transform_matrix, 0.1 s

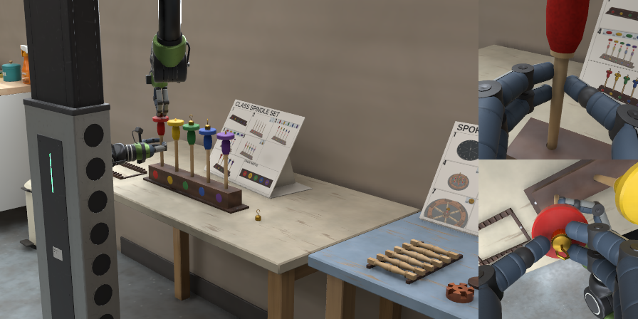R 419 242 263, -1 -3 -100, -43 -90 3, 14, tips 0 -16 144, 12 15 146, -12 15 146. L 413 239 145, 97 24 0, 24 -97 0, 6, tips 0 13 145, 12 -11 146, -12 -11 146. Base. Camera -1139 -1610 740, 70 66 -26, 68 -73 0
right matrix: 0.904 -0.427 -0.012 0.419 -0.427 -0.904 -0.027 0.242 0.001 0.030 -1.000 0.263; gripper: 0.014; thumb: 0.000 -0.016 0.144; index: 0.012 0.015 0.146; middle: -0.012 0.015 0.146
left matrix: 0.001 0.242 0.970 0.413 -0.001 -0.970 0.242 0.239 1.000 -0.001 -0.001 0.145; gripper: 0.006; thumb: 0.000 0.013 0.145; index: 0.012 -0.011 0.146; middle: -0.012 -0.011 0.146
base: 0.000 0.000 0.000

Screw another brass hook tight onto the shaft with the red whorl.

right matrix: 0.965 -0.263 -0.008 0.419 -0.263 -0.964 -0.042 0.242 0.004 0.043 -0.999 0.263; gripper: 0.013
left matrix: 0.003 0.200 0.980 0.412 0.000 -0.980 0.200 0.239 1.000 0.000 -0.002 0.145; gripper: 0.000; thumb: 0.000 0.002 0.140; index: 0.012 -0.002 0.142; middle: -0.012 0.000 0.142
